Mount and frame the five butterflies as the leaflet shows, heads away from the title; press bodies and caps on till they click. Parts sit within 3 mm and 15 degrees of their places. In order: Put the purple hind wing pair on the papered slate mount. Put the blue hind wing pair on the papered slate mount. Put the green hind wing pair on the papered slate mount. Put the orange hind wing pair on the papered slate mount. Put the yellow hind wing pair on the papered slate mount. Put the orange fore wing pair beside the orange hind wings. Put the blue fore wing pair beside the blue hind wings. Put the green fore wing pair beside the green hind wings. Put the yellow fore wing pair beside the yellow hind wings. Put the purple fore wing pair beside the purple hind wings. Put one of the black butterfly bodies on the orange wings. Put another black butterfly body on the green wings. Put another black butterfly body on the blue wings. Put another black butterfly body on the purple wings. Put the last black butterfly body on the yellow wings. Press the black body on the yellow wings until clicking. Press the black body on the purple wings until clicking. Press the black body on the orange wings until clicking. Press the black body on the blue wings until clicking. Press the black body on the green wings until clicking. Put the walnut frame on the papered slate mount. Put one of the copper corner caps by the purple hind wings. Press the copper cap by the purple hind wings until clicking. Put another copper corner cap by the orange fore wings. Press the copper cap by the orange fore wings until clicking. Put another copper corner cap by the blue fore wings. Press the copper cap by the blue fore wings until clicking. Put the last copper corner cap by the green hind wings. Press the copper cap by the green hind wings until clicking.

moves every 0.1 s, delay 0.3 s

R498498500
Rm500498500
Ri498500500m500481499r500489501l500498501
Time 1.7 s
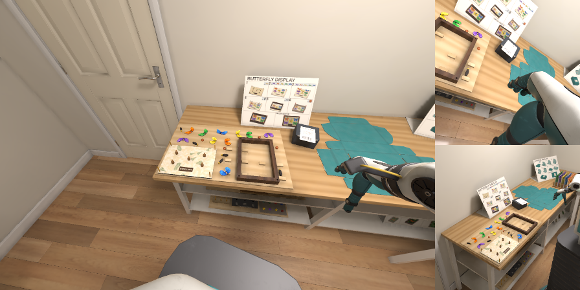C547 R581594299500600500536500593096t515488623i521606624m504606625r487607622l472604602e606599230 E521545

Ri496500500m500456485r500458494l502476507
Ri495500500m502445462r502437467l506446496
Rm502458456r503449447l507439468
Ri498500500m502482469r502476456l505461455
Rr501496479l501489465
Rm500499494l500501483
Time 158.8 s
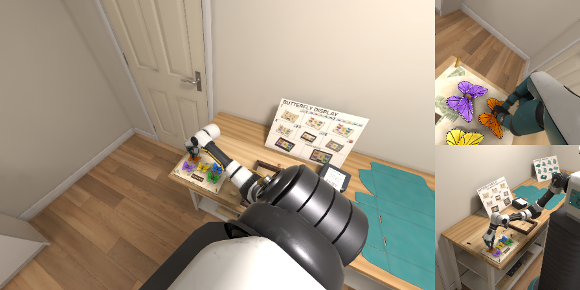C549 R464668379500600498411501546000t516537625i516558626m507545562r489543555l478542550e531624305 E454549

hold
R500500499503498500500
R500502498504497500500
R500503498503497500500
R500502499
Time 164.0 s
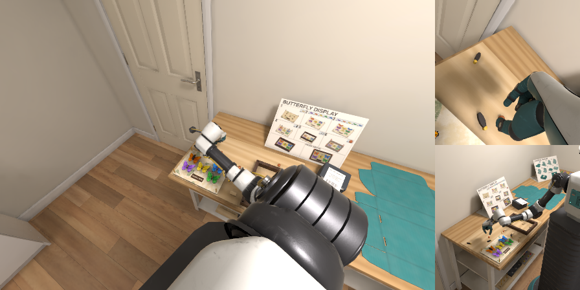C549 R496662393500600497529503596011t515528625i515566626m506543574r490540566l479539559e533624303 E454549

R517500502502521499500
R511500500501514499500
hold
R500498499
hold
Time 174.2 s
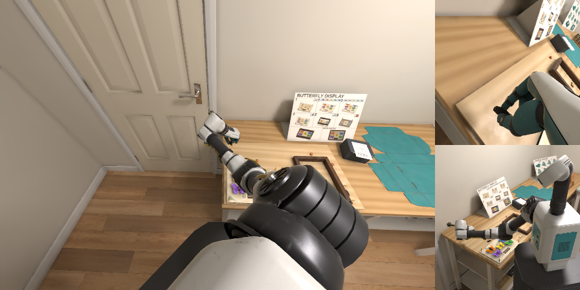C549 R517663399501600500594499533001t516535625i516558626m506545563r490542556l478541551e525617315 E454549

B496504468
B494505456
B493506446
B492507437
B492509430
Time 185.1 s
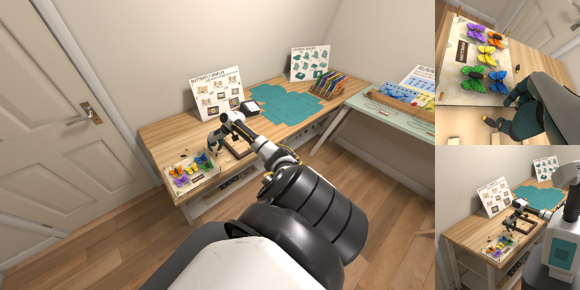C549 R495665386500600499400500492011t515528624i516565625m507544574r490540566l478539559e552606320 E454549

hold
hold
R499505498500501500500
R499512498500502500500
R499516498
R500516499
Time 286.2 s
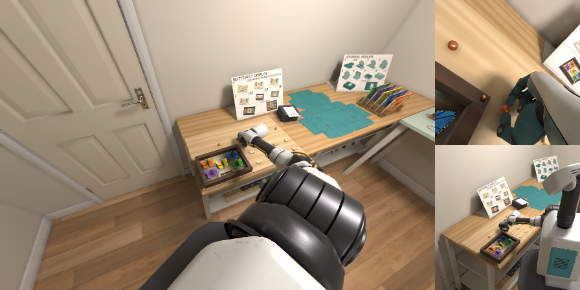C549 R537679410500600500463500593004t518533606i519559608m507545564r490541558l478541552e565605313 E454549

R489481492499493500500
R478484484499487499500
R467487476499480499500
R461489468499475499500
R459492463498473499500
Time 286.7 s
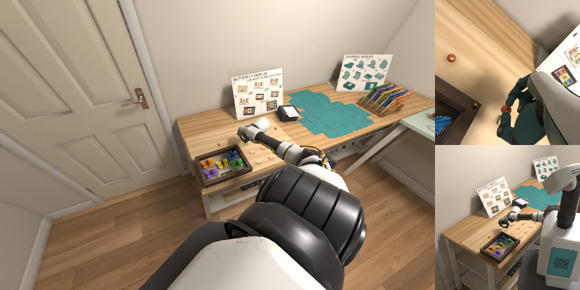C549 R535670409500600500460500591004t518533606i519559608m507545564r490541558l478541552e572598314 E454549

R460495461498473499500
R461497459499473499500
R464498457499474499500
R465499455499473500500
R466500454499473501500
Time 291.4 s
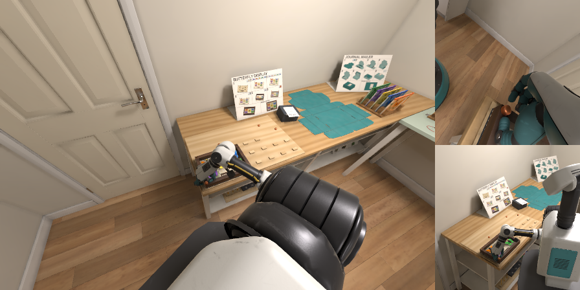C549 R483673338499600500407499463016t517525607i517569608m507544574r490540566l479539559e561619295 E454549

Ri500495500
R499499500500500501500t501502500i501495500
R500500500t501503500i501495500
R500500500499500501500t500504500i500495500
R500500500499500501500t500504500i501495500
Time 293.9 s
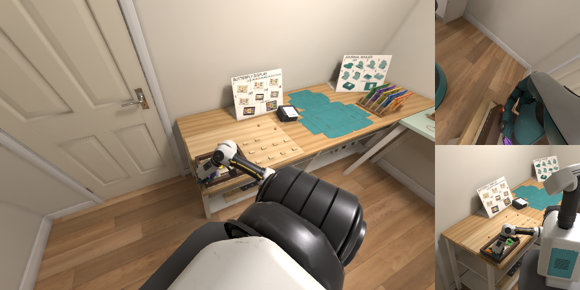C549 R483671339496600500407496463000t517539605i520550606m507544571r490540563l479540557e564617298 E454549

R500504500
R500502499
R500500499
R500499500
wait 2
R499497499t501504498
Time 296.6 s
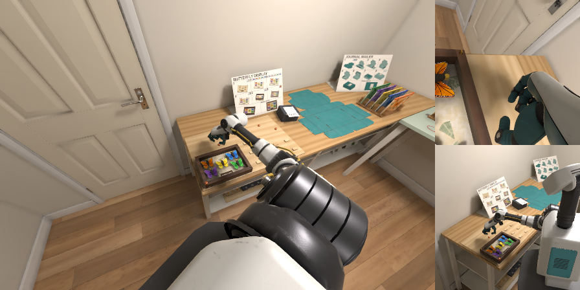C549 R498666401500600500411500546014t517526606i517568608m506544574r490540566l478539559e553608318 E454549

hold
hold
hold
R500498498500500500500
R500500498
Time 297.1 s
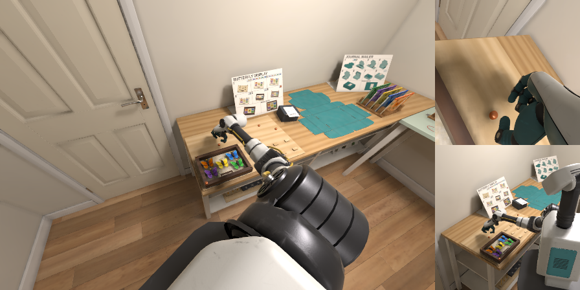C549 R500671410500600500421500562014t517526606i517568608m506544574r490540566l478539559e544609321 E454549

R500508498
R499517498
R499520498
R499517498
R500513498
R499510498
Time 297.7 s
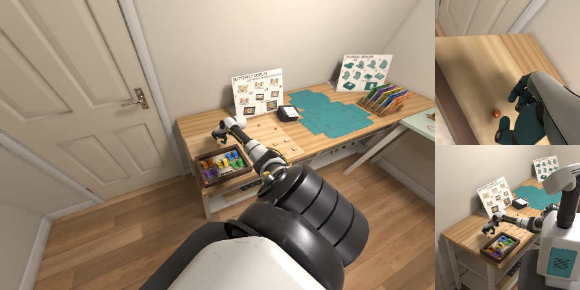C549 R500675409500600500421500562014t517526606i517568608m506544574r490540566l478539559e542610321 E454549

R499506499
R500504499
hold
hold
hold
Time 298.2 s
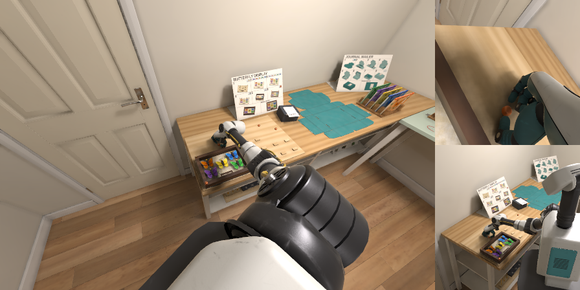C549 R500682409500600500421500562014t517526606i517568608m506544574r490540566l478539559e537611321 E454549

Rt500505500i500496500
hold
Ri500495500
Ri500496501
Rt500501500i500496501
Rt500497500i500495500
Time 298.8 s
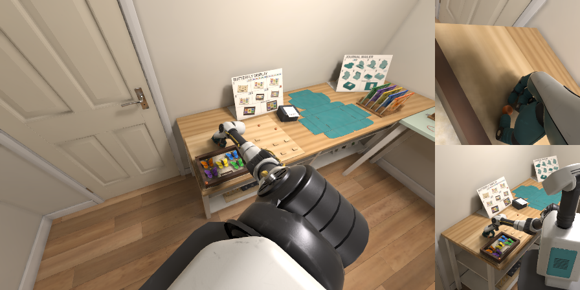C549 R500683410500600500421500562009t517530606i518565607m506544574r490540566l478539559e537611322 E454549

Rt500496500i501495500
Ri501495500
Ri501495500
Ri500495500
Ri500495500
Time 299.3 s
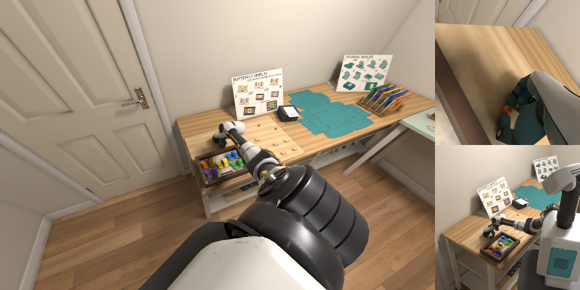C549 R500683410500600500421500562008t517529606i518560608m506544574r490540566l478539559e537611322 E454549

Ri500495500
Rt500502499i500499499
Rt501505499i501497498m500500497r500500497l501500498
hold
Rm500500497r500500497l501500497
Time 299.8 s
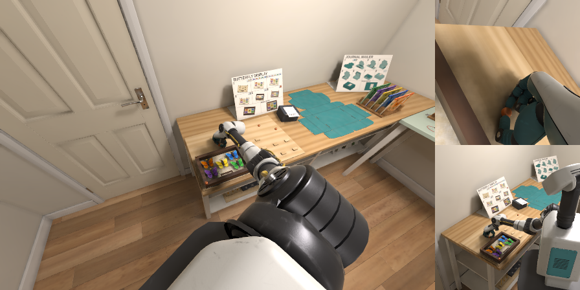C549 R500682410500600500421500562007t517527606i519556608m506544574r490540566l478539559e537611322 E454549

Ri500496498m500500497r500500497
Rt499502498m500500497r500500497l500500498
Rm500500497r500500497l500500498
Ri501495498m500500497r500500497l500501498
R500496498
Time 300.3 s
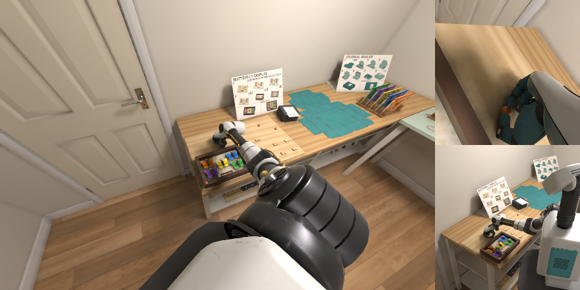C549 R500683410500600500421500562005t518531607i519557608m506544570r490540562l479539556e537611322 E454549

R500493498m500500497r500501498l500501498
R500488499
R500483499
R500476499m500501499r500501499
R498470498
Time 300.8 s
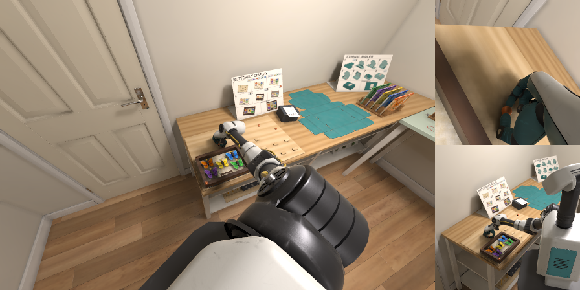C549 R500681409500600500421500562005t518531606i519557608m506544566r490541558l478541553e538611321 E454549

R494469496500497500500
R487471492500494501500
R477472485500490501500
R469473478500486500500
R464480472500484500500
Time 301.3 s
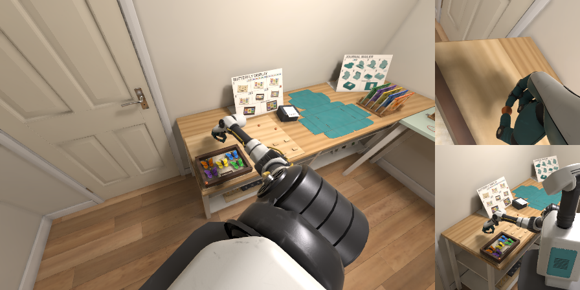C549 R498669409500600500420500560005t518531606i519557608m506545564r490542557l478541552e544609321 E454549

R463489467499484500500
R464497464499484500500
R464503463500484500500
R468510463500485500500
R471516465500487500500
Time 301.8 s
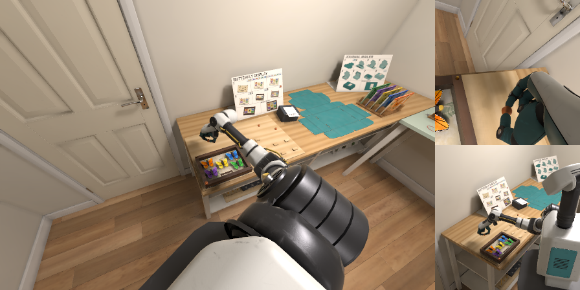C549 R482660396500600500407500538005t518531606i519557608m506545564r490542557l478541552e544611319 E454549

R479519471500490500500
R486518480500494500500
R494511489499497500500
hold
R500498499500500500500
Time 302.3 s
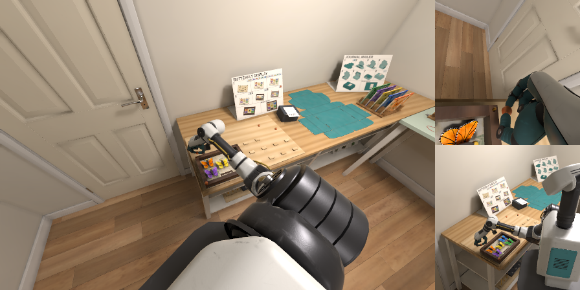C549 R468667380500600501401500516005t518531606i519557608m506545564r490542557l478541552e535619311 E454549

hold
hold
R499500499
R499502499
R499503499
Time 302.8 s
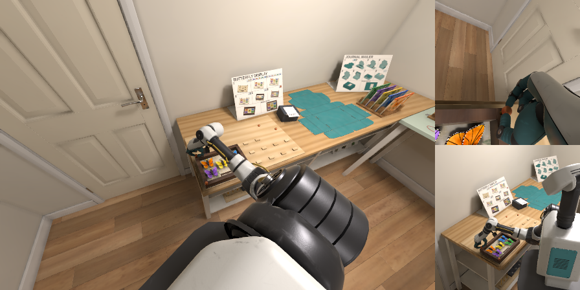C549 R467670378500600500401500515005t518531606i519557608m506545564r490542557l478541552e533621310 E454549

R500502499
R500501499
R500502499
R500502499
R500502499
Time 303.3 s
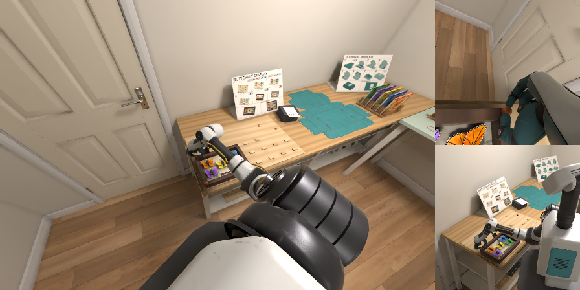C549 R467671378500600500401500515005t518531606i519557608m506545564r490542557l478541552e533621309 E454549

hold
hold
hold
Rt500501500i501497499
Rt500500499i500499500
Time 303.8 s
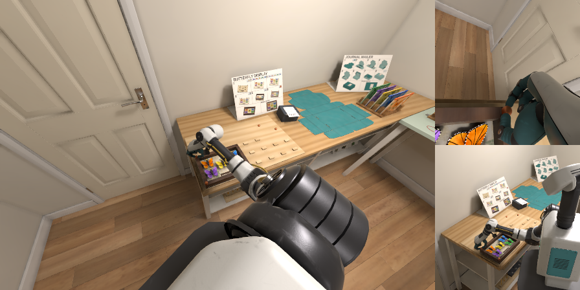C549 R467673378500600500401500515005t518531606i519557608m506545564r490542557l478541552e532621309 E454549

Rt500498500i500502500
Rt500495501i499504499
Rt499492500i498512499m500499502r500500502l500500502
Rt499493500m500499505r500498503l500500503
Rt499499500i499507500m500500506r500499506l500499503
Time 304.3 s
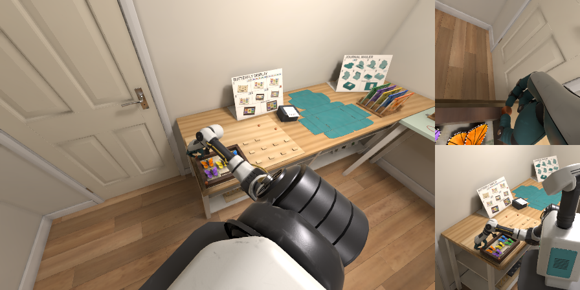C549 R467673378500600500401500515007t518530606i519558608m506545564r490542557l478541552e532621309 E454549

Rt500502500i500501500m500500506l500500503
Rm500500505r500500504l500500502
Rl500500502
Rm500500502r500500502
hold
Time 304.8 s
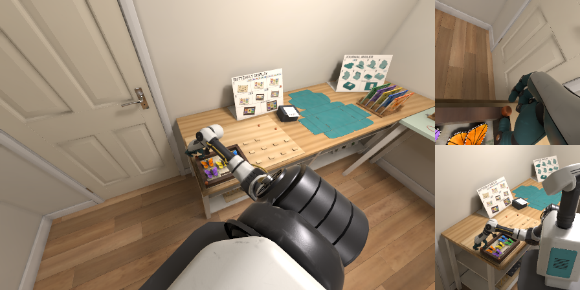C549 R467673378500600500401500515017t517525607i517569608m506544571r490540563l478540556e532621309 E454549

Rl501499502
R500497498t500505500i500495500
R500490498
R500485499i501495500
R500488499i501495500
R500494499i501495500
R500498499500500501500t500502500i500495500
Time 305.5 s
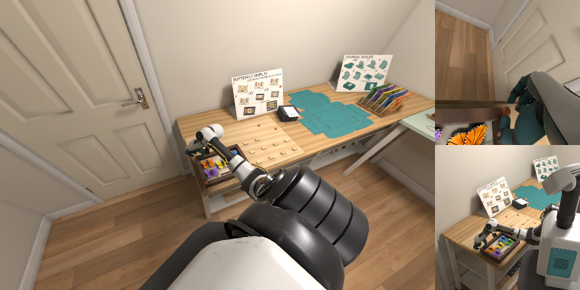C549 R467671378500600500401500515010t517529606i517565608m506544574r490540566l479539559e533621309 E454549

R501499499t500503500i500495500
R502500499501500501500t500504500i500495500
R502500499501500501500t501504500i501495500
R501499499500500502500t501503500i501495500
R501499499t501503500i501495500
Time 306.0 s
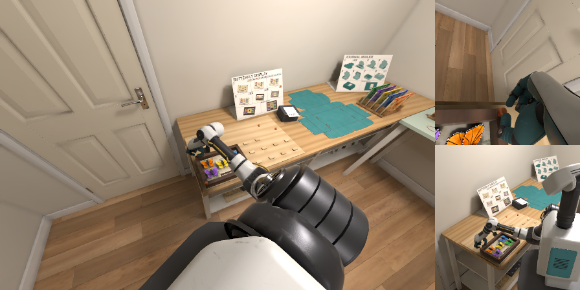C549 R468669378499600500401499515003t517532607i518558608m506544574r490540566l479539559e534620310 E454549

Rt500503500
R500500499t500503500
R500501499t500504500
R500502499501500501500t500505499
Rt500505499
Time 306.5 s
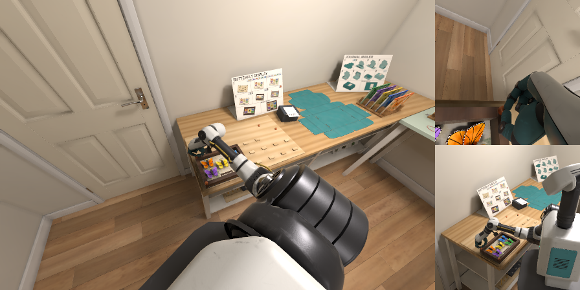C549 R468669378497600500401497515000t518537607i520551608m506544574r490540566l479539559e536620310 E454549

R500500498500500500500t500502498i500497498m500500499r500500499l500500499
Rt500503497i500495497m500500498r500500498l500500498
Ri501495497
Rt501504498m500500498r500500498
Rt501505498i501496498m500500498l500500499
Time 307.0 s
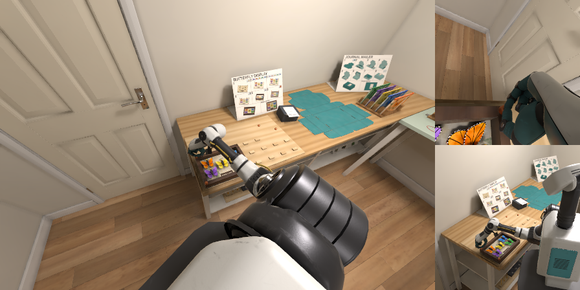C549 R468670378496600501401496515000t517540607i519551608m506544573r490540565l479539559e536620310 E454549

R500501499t501506497i501495497r500501498
R500503499m500500498l500501498
R500505499t501507497i501494497
R500507499t501507497i500494497
R500509498t501507497i499494497m500500499r499500499
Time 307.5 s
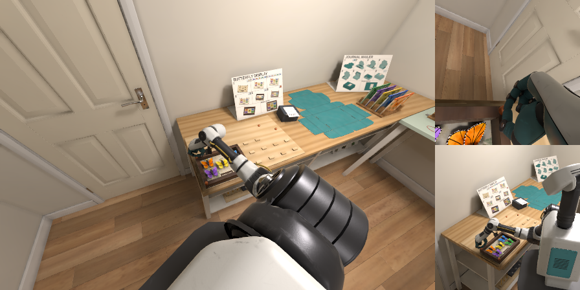C549 R468670378496600501401496515000t518540606i521550607m506544570r490541562l479539557e536620310 E454549

Rt501508496i497495498
R501509498i498494498m500500499r500500499l500500499
Rt502509496i499493496r500500499
R501507500i499492496m500500499
R502504501t503510496i501491496r500501499
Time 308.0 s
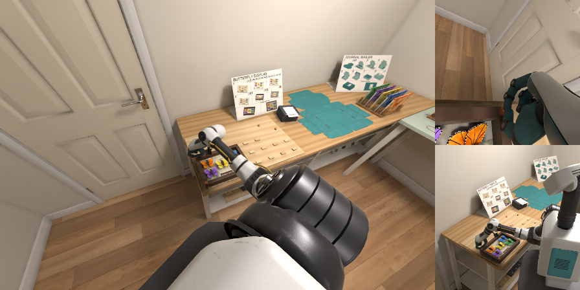C549 R468671379496600501401496515000t517540604i522549605m506544569r490541561l478540555e535621310 E454549

R501501501t503511495i501490495m500500499l501500499
R501499501m500500499r500501499
R501498501t504512494i502489494r500500499
Rt504513493i502489493m500500499
Rt504514492i502488492r500500499l500501499
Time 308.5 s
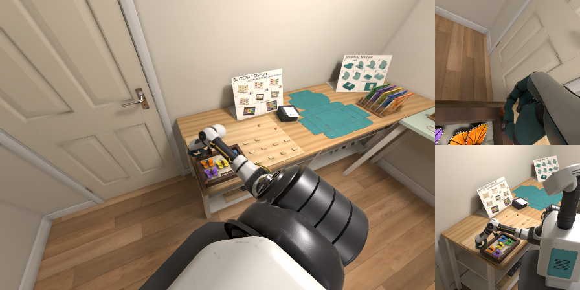C549 R468671378496600500401496515000t516540605i520550606m506544567r490542560l479540554e536620310 E454549

Rm500500499
Rt504515491i503487491
Rt504516490i503487490m500501499r500500499
Rt503511494i502491494m500500497r500501497l500501498
Rt503506497i501496497m500500497
Rt502500500i500501500m500500497l500501498
Rt502500499m500501499
Ri500501500m500500502r500500501l501499501
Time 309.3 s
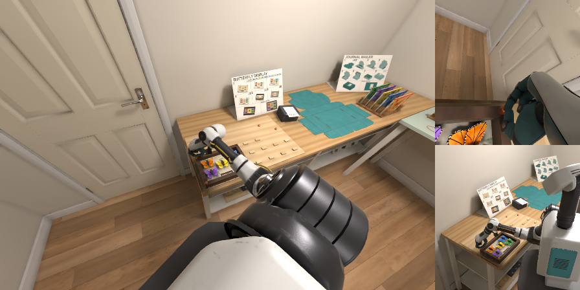C549 R468671378496600500401496515000t515540606i519549607m506544565r490542558l478541552e536620310 E454549

R499496499t501498500i500504501m500500504r500499502
R499493499t500491501i499512502r500498506l501498504
R500489499t500488501i498517501m500499509r500497506l501497506
R500486499t500488500i498514500r500499507l500498506
R500488499t500493500m500500507
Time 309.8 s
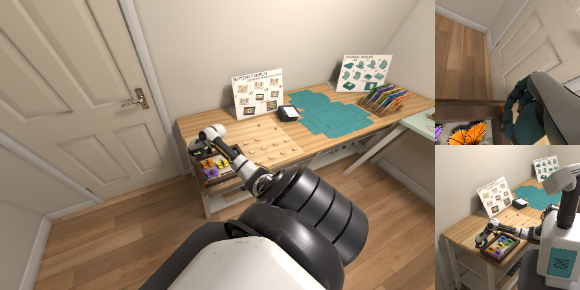C549 R468670378496600500401496515000t517539605i520552607m506544564r490542557l479541552e536620309 E454549

Rt500497500i499502500r500500502l500500503
Rr500500502
hold
Rt500501500
Ri500499499
